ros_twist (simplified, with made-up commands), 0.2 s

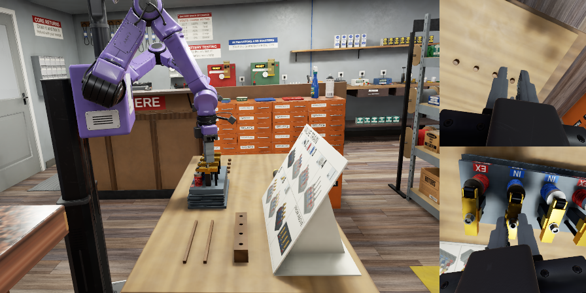R 392 -226 161, 0 0 -100, -6 100 0, 17. L 434 183 196, 0 0 -100, 7 100 0, 17. Base. Camera 232 -1293 474, 18 95 -25, 98 -20 -5

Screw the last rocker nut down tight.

right_twist: {linear: {x: -0.001, y: -0.001, z: 0.038}, angular: {x: 0.00, y: 0.00, z: 0.00}}
right_gripper: {position: 0.016}
left_twist: {linear: {x: 0.000, y: 0.000, z: 0.000}, angular: {x: 0.00, y: 0.00, z: 0.00}}
left_gripper: {position: 0.017}
cmd_vel: {linear: {x: 0.000, y: 0.000}, angular: {z: 0.00}}
